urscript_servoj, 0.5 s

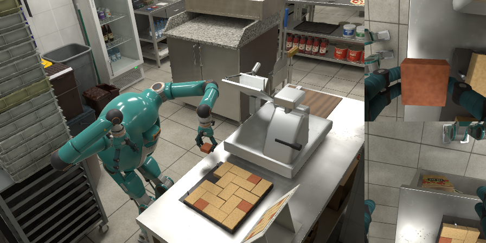R joints 134 117 -66 128 131 -115 -40, 271 -359 262, 0 0 -100, 0 100 0, 126, tips 0 -75 146, 12 74 147, -12 74 147. L joints 116 43 -71 94 -81 95 67, 489 23 103, -1 0 -100, 99 -17 -1, 49, tips 0 32 145, 12 -34 146, -12 -33 146. Torso joints 403. Base. Camera 1128 -1155 1190, -46 69 -56, 87 48 -12
servoj([2.3372, 2.0506, -1.1464, 2.2349, 2.2866, -2.0053, -0.6997]) # right
rq_move(0) # right
set_thumb([0.000, -0.075, 0.146]) # right
set_index([0.012, 0.074, 0.147]) # right
set_middle([-0.012, 0.074, 0.147]) # right
servoj([2.0315, 0.7566, -1.2339, 1.6363, -1.4204, 1.6651, 1.1671]) # left
rq_move(156) # left
set_thumb([0.000, 0.032, 0.145]) # left
set_index([0.012, -0.034, 0.146]) # left
set_middle([-0.012, -0.033, 0.146]) # left
set_torso([0.403])
set_base([0.000, 0.000, 0.0000])

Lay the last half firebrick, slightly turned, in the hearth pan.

servoj([2.3376, 2.0517, -1.1464, 2.2353, 2.2879, -2.0045, -0.6998]) # right
servoj([2.0911, 0.3333, -1.2894, 1.0062, -1.4971, 1.6258, 0.8952]) # left
rq_move(186) # left
set_thumb([0.000, 0.006, 0.137]) # left
set_index([0.012, -0.012, 0.141]) # left
set_middle([-0.012, -0.011, 0.140]) # left
